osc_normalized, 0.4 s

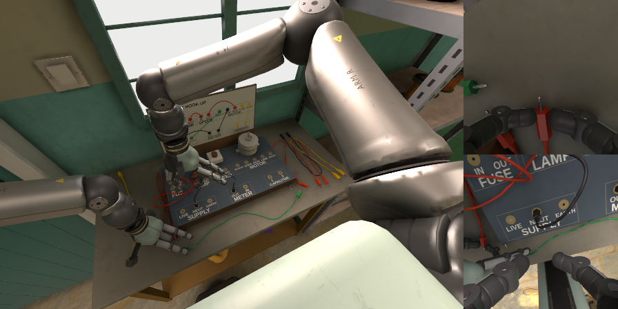R 443 -34 176, -18 0 -98, -20 -98 4, 22, tips 0 -20 145, 23 103 129, 0 19 147, -23 103 129. L 386 112 3, -8 -12 -99, 53 83 -14, 9, tips 0 16 129, 23 -102 130, 0 -11 130, -23 -101 130. Base. Head -24 49. Camera 127 -31 660, 60 -27 -76, -41 -91 0

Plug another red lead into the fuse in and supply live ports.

[0.000, 0.000, 0.000, 0.000, 0.000, 0.000, 0.66, 0.000, 0.000, 0.000, 0.000, 0.000, 0.000, 0.000, 0.000, 0.000, 0.000, 0.000, 0.000, 0.000, -0.001, 0.035, 0.000, 0.000, 0.000, 1.00, 0.000, -0.014, 0.000, 0.000, 0.043, 0.035, 0.000, 0.006, -0.001, 0.000, 0.047, 0.041, 0.000, 0.000, 0.000, 0.000, 0.000]
